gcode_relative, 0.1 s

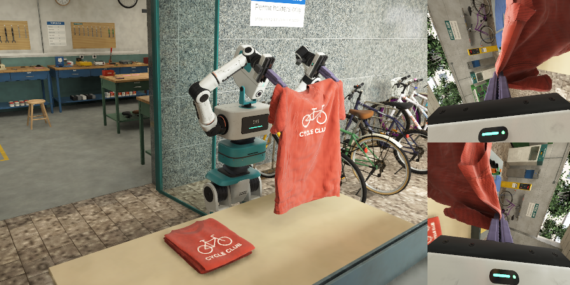R 505 -183 1490, 88 1 -47, 47 0 88, 3. L 505 190 1488, 88 0 -47, -47 0 -88, 3. Base. Camera 1660 -1396 1741, -77 56 -30, 58 81 2

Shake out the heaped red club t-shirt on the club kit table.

T1 G91 G1 X0.0 Y0.0 Z0.0 A0.0 B0.0 C0.0 S0.4
T2 G91 G1 X0.0 Y0.0 Z0.0 A0.0 B0.0 C0.0 S0.0
